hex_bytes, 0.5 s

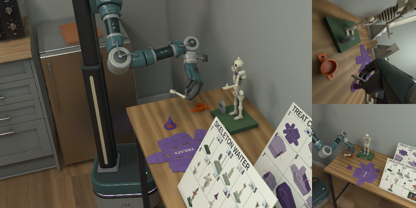R 60 979 1676, -46 84 -28, 55 2 -84, 4, tips 15 35 124, 24 54 125, 7 55 125, -10 42 56, -22 41 51. Base. Camera 1903, -4 51 86, 100 8 0

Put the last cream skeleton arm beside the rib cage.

80E8B66D471353248DFFF800800800800800800800800800800800800800800800800800800
